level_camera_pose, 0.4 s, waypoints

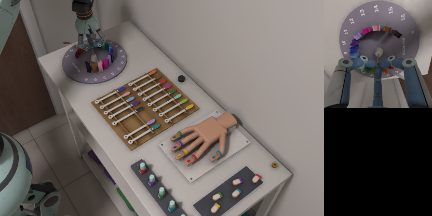R -277 951 1108, 3 100 0, -99 3 12, 10, tips 0 -14 132, 11 6 133, -11 6 133. Base. Camera 1829, 0 77 64, 100 0 0
R431738527503600500401503512010t500500500i500500500m500500500 B500500500

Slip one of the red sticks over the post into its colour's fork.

R431739527503600500401503512000t500502498i496498498m504499497
